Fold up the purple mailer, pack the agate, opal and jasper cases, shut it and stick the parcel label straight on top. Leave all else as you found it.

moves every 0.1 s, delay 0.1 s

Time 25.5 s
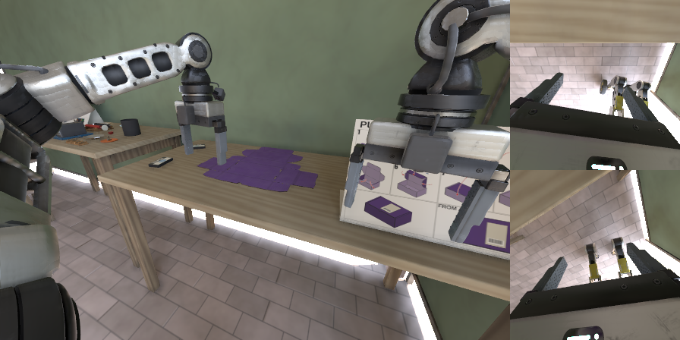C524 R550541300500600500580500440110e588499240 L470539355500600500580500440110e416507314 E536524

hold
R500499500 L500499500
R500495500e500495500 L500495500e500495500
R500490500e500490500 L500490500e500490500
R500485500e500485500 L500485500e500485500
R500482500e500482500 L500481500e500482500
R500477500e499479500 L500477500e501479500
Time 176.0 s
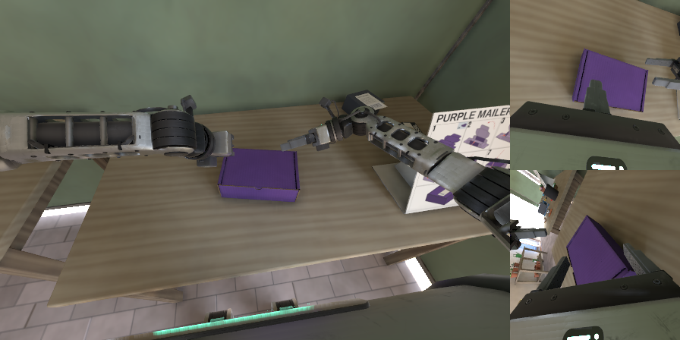C553 R526601353412547506536558573099e601564284 L479592335519581556598483492000e401536285 E492553

R500499500
hold
R499499501502501501494 L498501498499500501500
R495490506507505507500 L485502490496505503500
R490479511513511513492 L470502481492511506510
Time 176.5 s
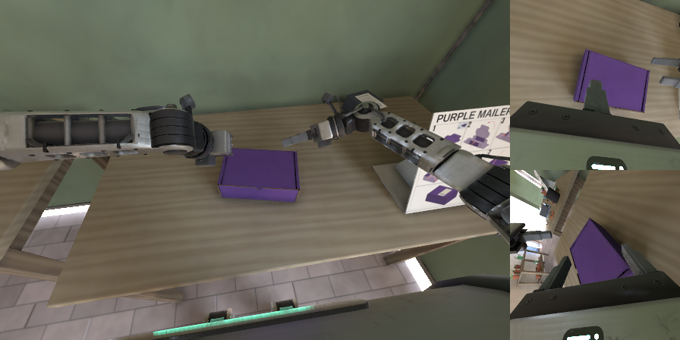C553 R525599354410543511536556574093e601564282 L477592333518583553598485490000e398535283 E492553

R485469515519516518500 L456502473488516509508
R484463518523518522492 L448503467486518511503e466479466
R484460519524519524500e477540475 L444503465485519511500e469480464
R486459518524521524492e461548475 L443503465484520512504
R487459517524521524500 L442503465483520512500
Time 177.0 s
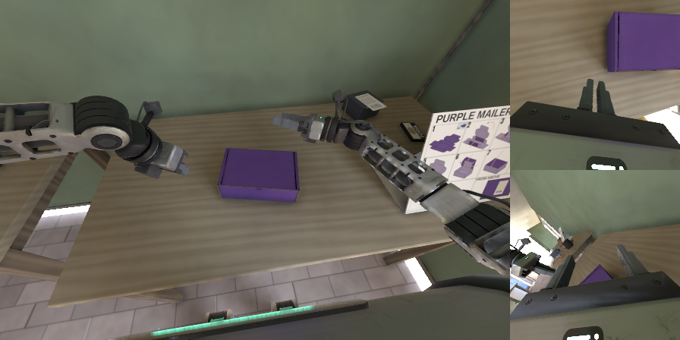C553 R517579363413494550544539581069e593582270 L449594317514596525592497460011e382526265 E492553

R490461515523520522491 L441503464483520512503
R495471509516519515500 L440503464484520512500
R500482502507517507488 L442502466484520512503
R506494496497513497500 L451501471486517511500
R509504491489508491500 L460500477489513509500
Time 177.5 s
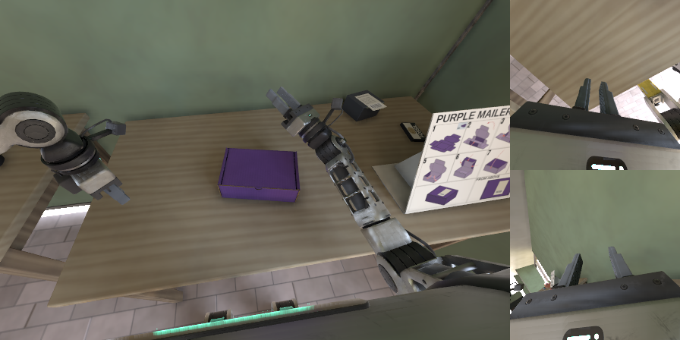C553 R515566367437467570562532572048e575594262 L419595299497600495572499431017e374525249 E492553

R510508488486506489500 L465500480491512508500
R510508487486505489489 L466500481491511507504
R511509487486505488500e540468511 L467500482491510507500e497497488
R514512488484506487500e551437522 L468500483492510507500
R514517483480505484488e551424527 L468500483492511506503
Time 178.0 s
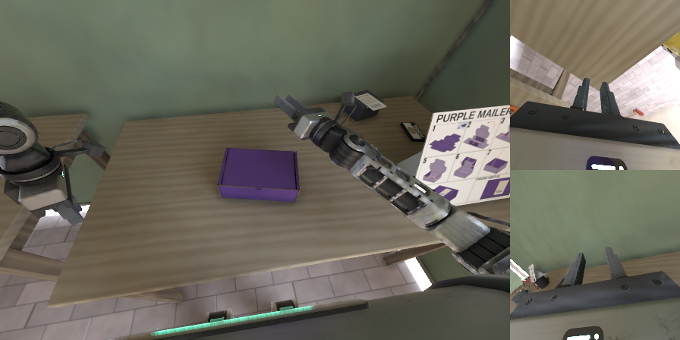C553 R519570360440497580574534557037e605574267 L400594289482597481557495418021e372524240 E492553

R524518482478508482500 L462500479490513507500
R524519479476509481500 L453500474488515510500
R523520476474509479489 L446500471486517511503
R525522472471509477500 L443499469485519511500
R526521469470509476492 L441498469485520512503
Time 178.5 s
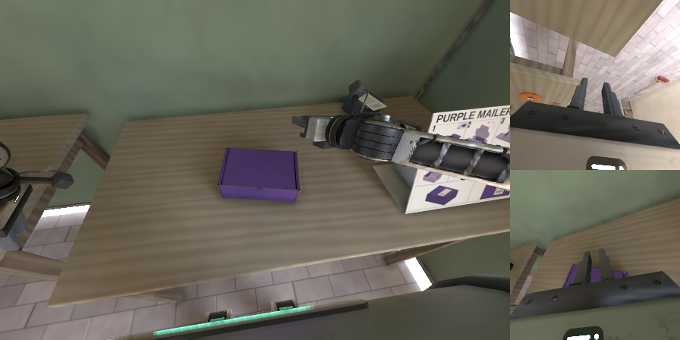C553 R533580348464553576593523528014e617545275 L374594275459586469532482407027e370527228 E492553

R525519469471508477500 L440498469485520512500
R520515473475507481495 L440498469484520512503
R514509481482505486500 L440497470484520512500
R508505489489503491500 L440497471485521512503
R503502496495502496500 L440497471485521513500e508501467
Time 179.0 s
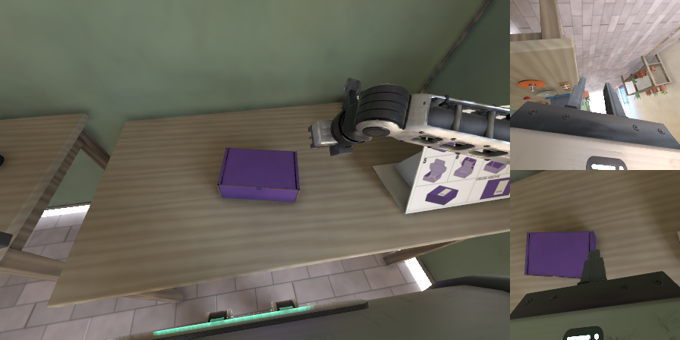C553 R543587335493586551599500513000e614542281 L341593258430564468503458409036e372528210 E492553

L441497472485520513503e508500470
L444498475486519511500e508498474
L453498478488517509500e507496480
L466498485491513507500e505496487
L480499492495508505500
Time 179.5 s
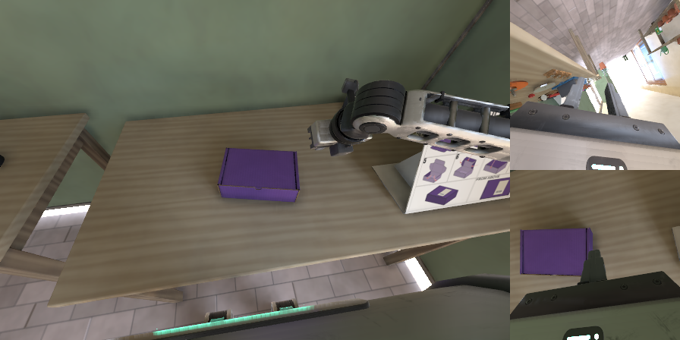C553 R543587335494587550599500512000e613542282 L315592246412542480487437424039e375528198 E492553

L492500497498504502500
L498500500
hold
hold
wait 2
L500501501
